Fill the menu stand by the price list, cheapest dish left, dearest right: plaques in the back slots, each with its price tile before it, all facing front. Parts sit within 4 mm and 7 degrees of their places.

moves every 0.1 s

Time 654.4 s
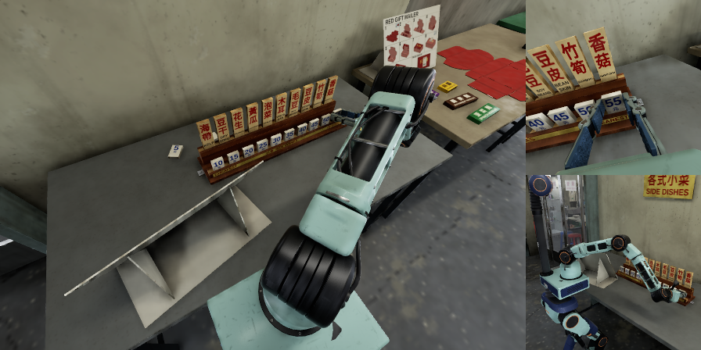C553 R583651438455536581587500549041e566563343

R500504499
hold
hold
R500501500499500500510
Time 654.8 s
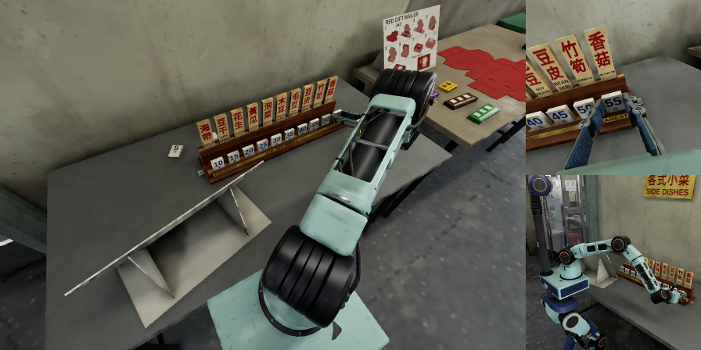C553 R583652438455535582587500548041e566564343

R500501500499500500506
hold
hold
R501499498
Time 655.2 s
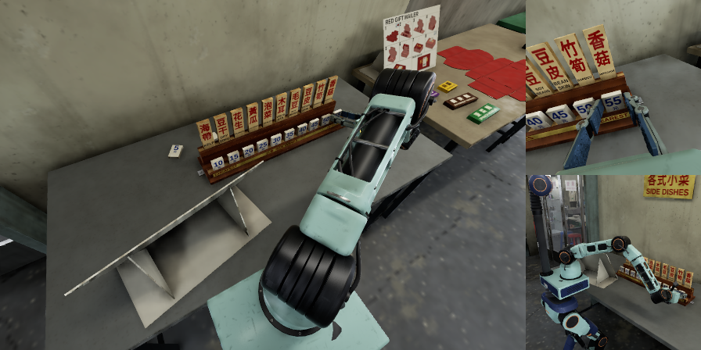C553 R583652438455536581587501548047e566564343

R503498496
R506497490
R509495484
R514488477
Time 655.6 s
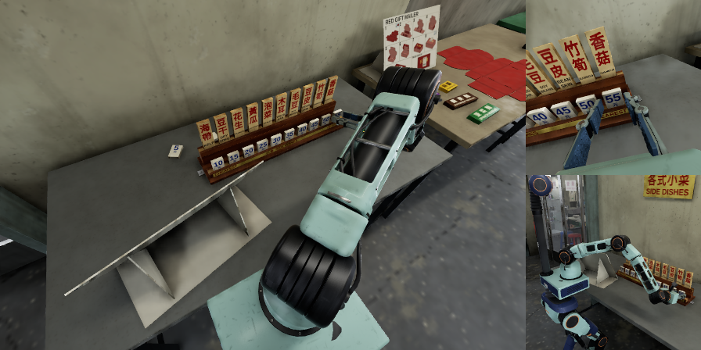C553 R585651434455536582588501548047e567562341

R519478469e505481488
R521470463500499501540
R522463460500499501540
R521464463500500500540
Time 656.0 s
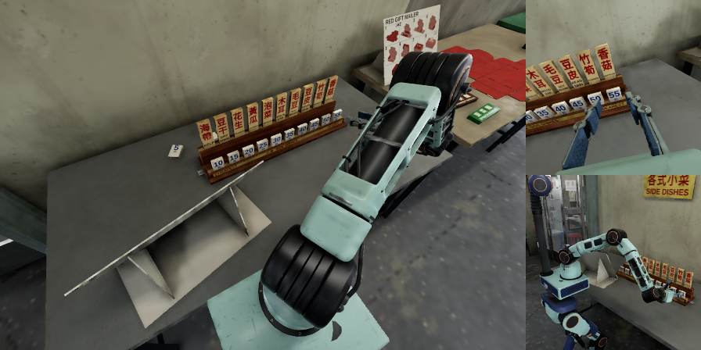C553 R592641421455536582588501548054e569551334

R516471472500499500540
R509482483500499500528
R505491491
R502496496
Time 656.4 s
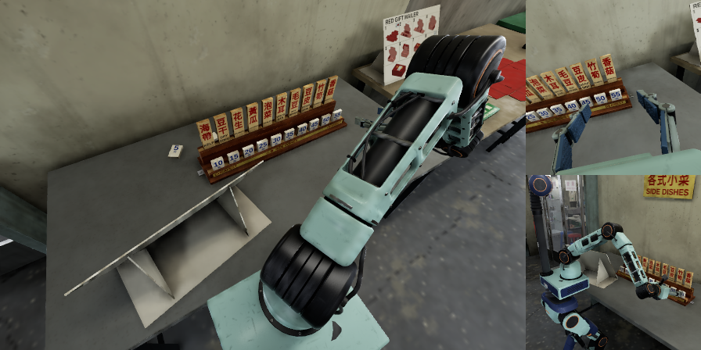C553 R598630410455536582588501548100e570544329

R501499499
hold
hold
hold
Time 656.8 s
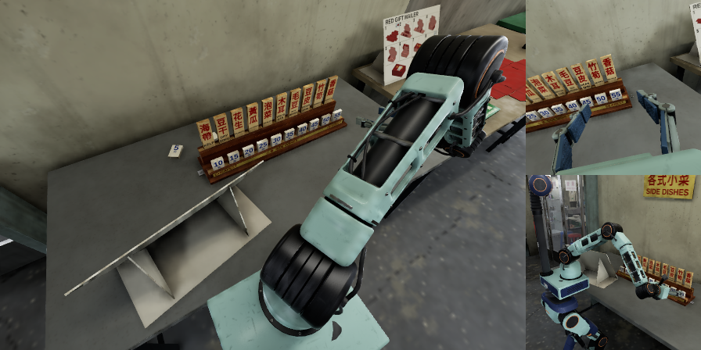C553 R599629410455536582587501548100e570544329

hold
hold
hold
hold
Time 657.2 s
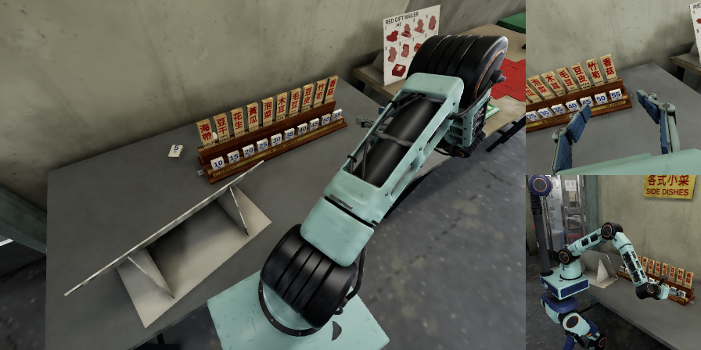C553 R599629410455536582587501548100e570544329

hold
hold
hold
hold
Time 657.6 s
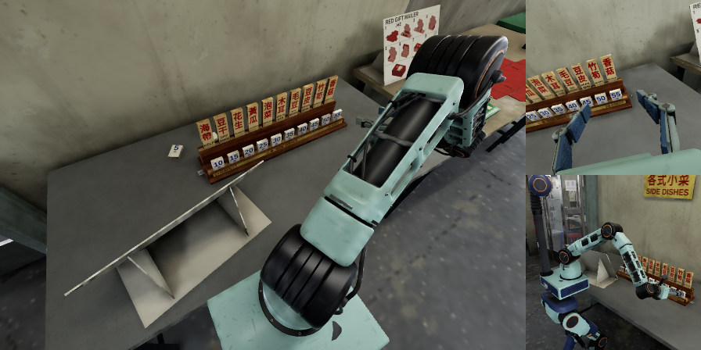C553 R599629410455536582587501548100e570544329

done
